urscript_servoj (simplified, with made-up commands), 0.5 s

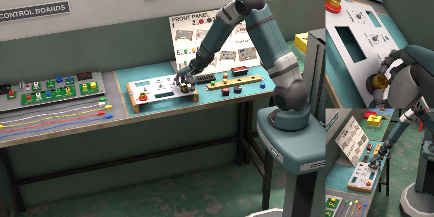R joints 65 30 118 -4 0, 299 -479 57, 0 1 -100, 42 -91 -1, 15, tips 13 28 106, 22 71 108, 6 44 68. Torso joints 587. Base. Camera 742 1171 1117, -16 -81 -56, -97 24 -6
servoj([1.1369, 0.5177, 2.0550, -0.0684, 0.0006])
rq_move(216)
set_thumb([0.013, 0.028, 0.106])
set_index([0.022, 0.071, 0.108])
set_middle([0.006, 0.044, 0.068])
set_torso([0.587])
set_base([0.000, 0.000, 0.0000])

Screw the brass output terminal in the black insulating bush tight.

servoj([1.1367, 0.5184, 2.0540, -0.0676, 0.0008])
rq_move(255)
set_thumb([0.011, 0.043, 0.103])
set_index([0.025, 0.055, 0.103])
set_middle([0.006, 0.044, 0.071])
set_base([0.000, 0.000, -0.0001])
